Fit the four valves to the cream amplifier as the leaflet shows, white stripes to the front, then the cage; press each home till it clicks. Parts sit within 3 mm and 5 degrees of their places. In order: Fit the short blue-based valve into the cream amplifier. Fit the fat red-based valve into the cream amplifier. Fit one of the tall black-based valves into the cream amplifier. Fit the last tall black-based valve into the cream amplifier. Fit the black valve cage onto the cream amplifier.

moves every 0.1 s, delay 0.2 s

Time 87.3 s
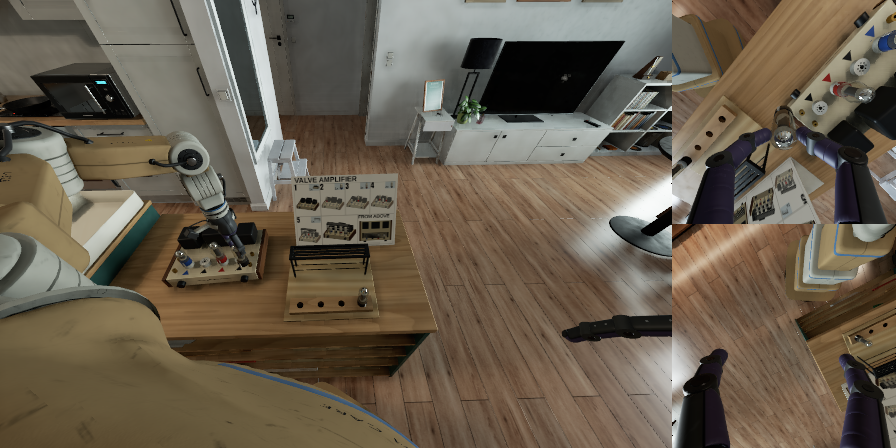C546 R592576264500600499412500548126t500426646i500574647e619501219 L419631355500600500423500564027t500522645i500478646e387541317 E529546

L452481514500492501500
L452481515501492501500
L451484515501492501500
L453491514501492501500
L458507513500493501500e513500513
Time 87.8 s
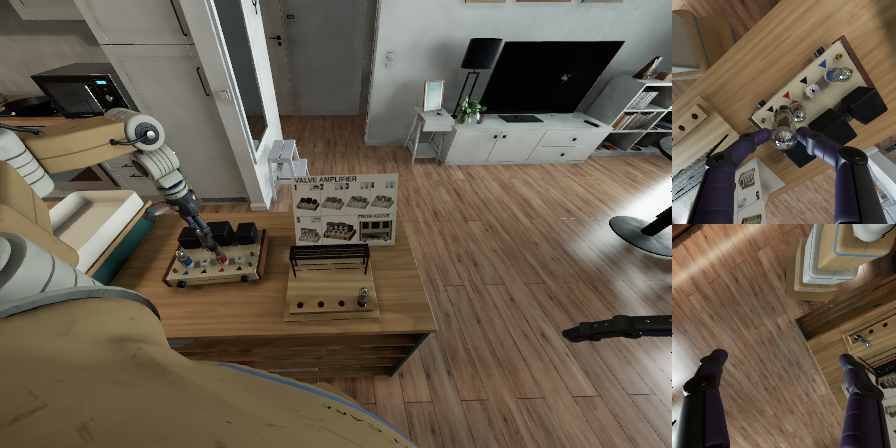C546 R592576265500600500412500548126t500426646i500574647e619501219 L396623362500600501415500553027t500522645i500478646e384540313 E529546

L466525511500494501500e518506518
L479538507e518513516
L490545502501499502500
L498539499
L501529498
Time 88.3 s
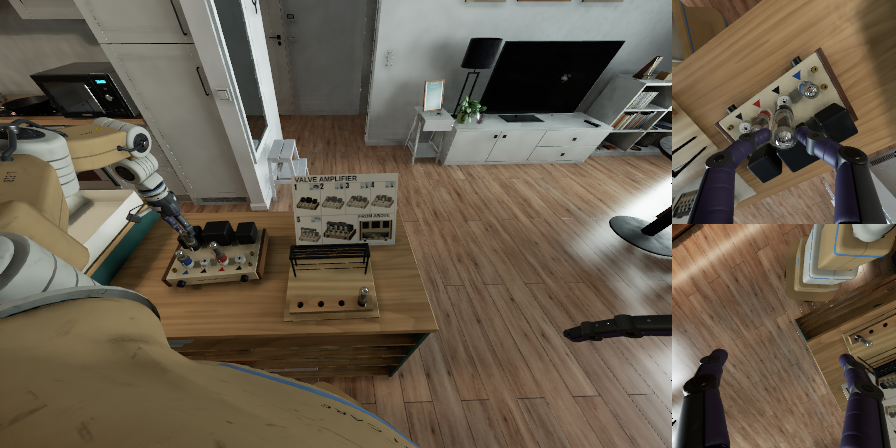C546 R592576264500600500412500548126t500426646i500574647e619501219 L379634368500600500411500545027t500522645i500478646e389542318 E529546

L502514498
L501504498
hold
hold
hold
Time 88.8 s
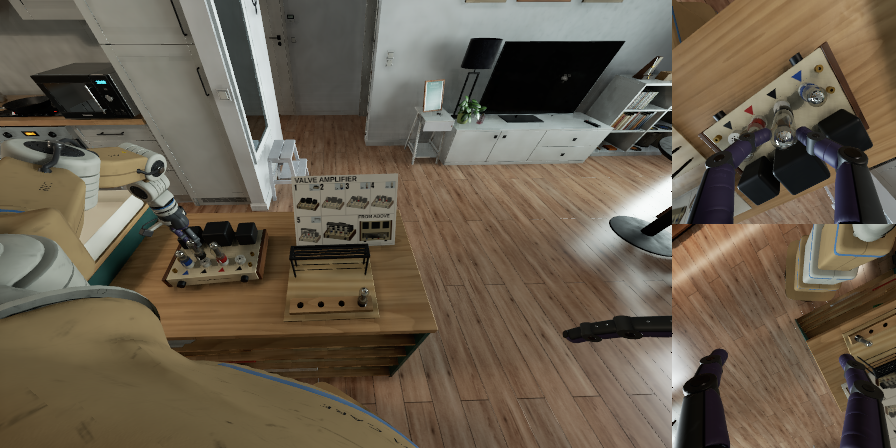C546 R592576264500600500412500548126t500426646i500574647e619501219 L378645368499600501411499545027t500522645i500478646e393548320 E529546

hold
L502497498
hold
hold
hold
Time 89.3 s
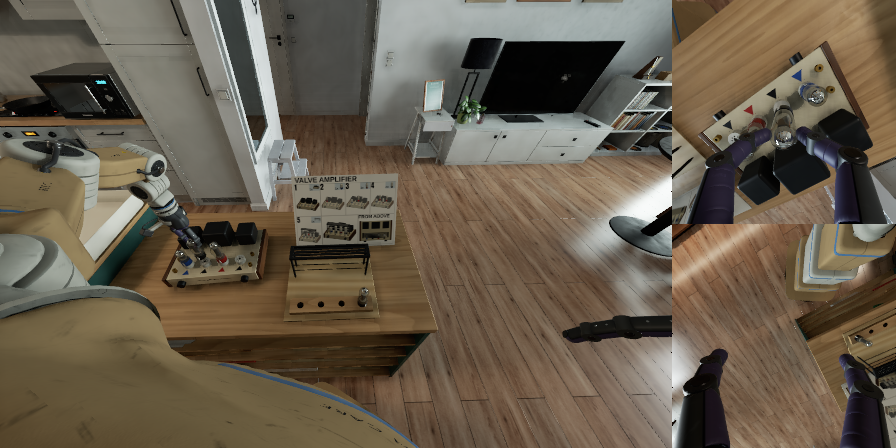C546 R592576264500600499412500548126t500426646i500574647e619501219 L379645368499600501411499545027t500522645i500478646e392548320 E529546

L501500497t500491498i500513496
L501501497500499500500t500486496i500521492
L501501498t500485495i500523491
L501500498t500484494i500524490
L501499498
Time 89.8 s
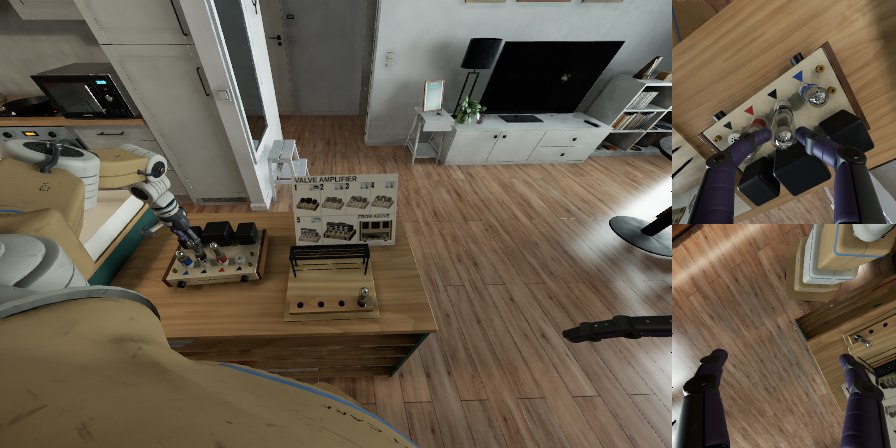C546 R592576264500600499412500548126t500426646i500574647e619501219 L379645368499600501410499544026t500521646i500479646e392548320 E529546

hold
L501498498
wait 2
L501500498500499500500
L501501498500498500500
L501502499
L500503499
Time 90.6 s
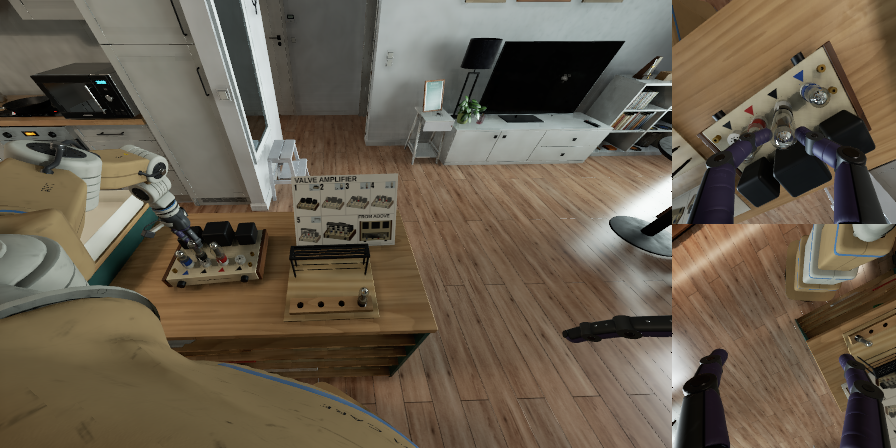C546 R592576264500600500412500548126t500426646i500574647e619501219 L379647368499600500410499543026t500521646i500479646e393549321 E529546

L500504498
L501504497
L501503498
L501503498
L500503498
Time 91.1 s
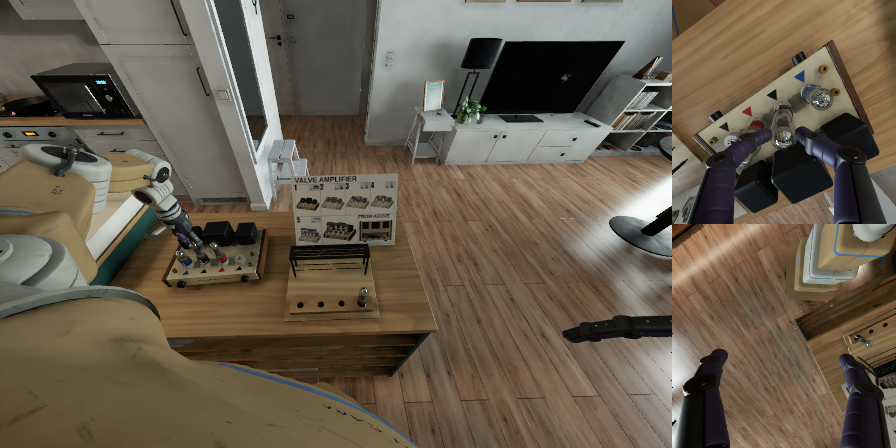C546 R592576264500600499412500548126t500426646i500574647e619501219 L379649368499600500410499543026t500521646i500479646e394551321 E529546

L501504498
L501504498
L501503498
hold
L501502499
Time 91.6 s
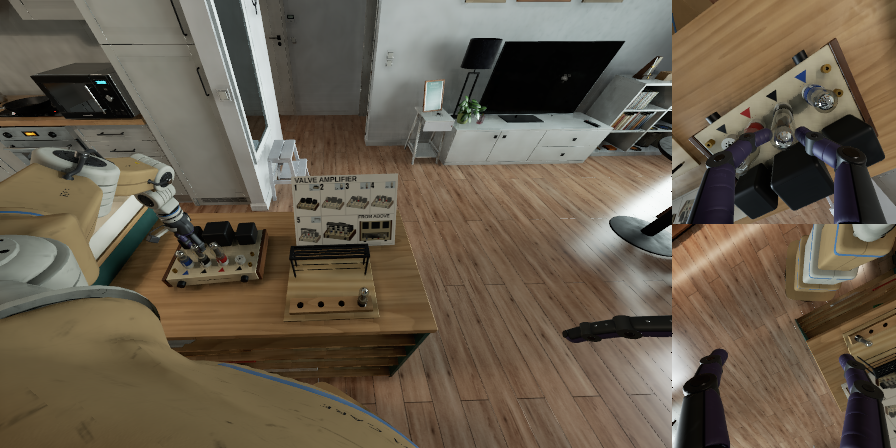C546 R592576264500600500412500548126t500426646i500574647e619501219 L379651368499600500409499542025t500521645i500479646e395553322 E529546

hold
hold
L501500499
L501497499
hold
L501497499
